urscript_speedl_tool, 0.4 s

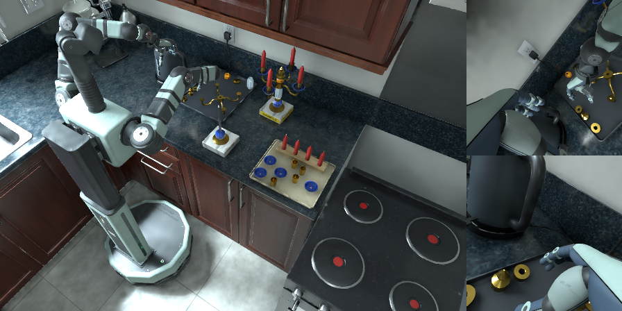R -200 1141 1392, -41 91 3, 8 0 100, 63, tips 13 1 105, 20 77 106, 5 77 106, -9 34 55. L -318 903 1291, 0 100 0, -54 0 -84, 81, tips 13 10 103, 18 -89 104, 3 -89 105, -11 -90 102. Base. Camera 1212, -1 78 62, 100 1 0

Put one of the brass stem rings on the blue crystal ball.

speedl(in_tool([0.018, 0.030, 0.026, 0.03, 0.01, -0.03]), a=5) # right
rq_move(56) # right
set_thumb([0.000, 0.000, 0.000]) # right
set_index([0.000, 0.000, 0.000]) # right
set_middle([0.000, 0.000, 0.000]) # right
set_ring([0.000, 0.000, 0.000]) # right
speedl(in_tool([0.000, 0.000, 0.000, 0.00, 0.00, 0.00]), a=5) # left
rq_move(0) # left
set_thumb([0.000, 0.000, 0.000]) # left
set_index([0.000, 0.000, 0.000]) # left
set_middle([0.000, 0.000, 0.000]) # left
set_ring([0.000, 0.000, 0.000]) # left
set_base([0.000, 0.000, 0.000])
